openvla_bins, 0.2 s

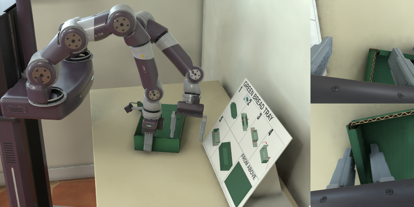R -24 152 1799, -9 89 45, 14 -44 89, 28. L 113 119 1767, -13 99 -2, -99 -13 9, 94. Base. Camera 980, -1 -89 -46

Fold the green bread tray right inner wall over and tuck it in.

129 115 122 147 129 125 173 131 108 120 127 126 128 222 128 128 128
